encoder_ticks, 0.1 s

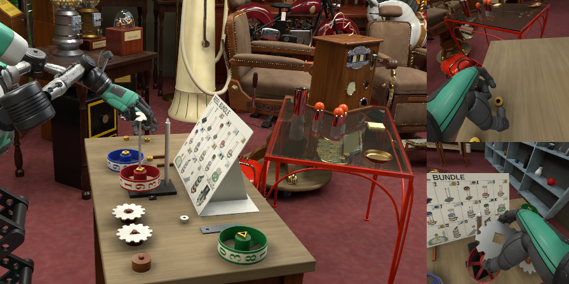R joints 136 53 -103 126 69 -84 121, 512 -133 254, 34 31 -89, 76 -65 7, 79, tips 16 -1 124, 23 97 125, 6 90 125, -10 43 56, -22 42 51. L joints 116 68 -124 97 64 -31 82, 621 324 30, 21 -41 -89, -90 -43 -1, 27, tips 16 -17 106, 16 -76 108, 6 -43 74, -10 -40 66, -21 -39 60. Torso joints 205. Base. Camera 308 -1595 736, 28 89 -35, 96 -28 5
3599,2649,877,3477,2838,1087,3430,79,16,-1,124,23,97,125,6,90,125,-10,43,56,-22,42,51,3367,2825,643,3155,2775,1696,2980,27,16,-17,106,16,-76,108,6,-43,74,-10,-40,66,-21,-39,60,205,0,0,2048

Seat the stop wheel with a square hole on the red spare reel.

3573,2616,868,3458,2811,1100,3454,63,17,18,125,22,77,126,6,86,125,-10,43,55,-22,42,51,3367,2826,643,3156,2775,1696,2980,27,16,-17,106,16,-76,107,6,-43,74,-10,-40,66,-21,-39,60,205,0,0,2048
